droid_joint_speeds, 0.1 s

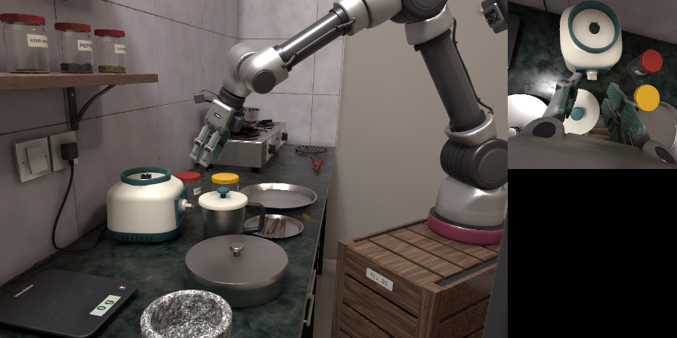R joints -67 25 98 -24 36 46, 628 483 226, 36 25 -90, 61 -79 2, 46. Camera -237 871 435, 83 -50 -25, -52 -86 2

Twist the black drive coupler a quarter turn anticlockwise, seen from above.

[0.01, 0.53, -0.79, -0.32, 0.28, 0.66, 0.59]
